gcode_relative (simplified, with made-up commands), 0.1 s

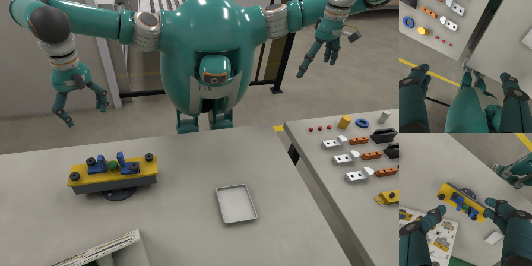R 353 -420 1104, -1 0 -100, -60 80 0, 72, tips 0 -45 146, 12 44 147, -12 44 147. L 300 270 1152, 1 0 -100, 42 -91 1, 126, tips 0 75 145, 12 -74 147, -12 -74 147. Base. Camera 918 -227 1548, -70 15 -70, 19 98 2

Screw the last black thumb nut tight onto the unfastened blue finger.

M2
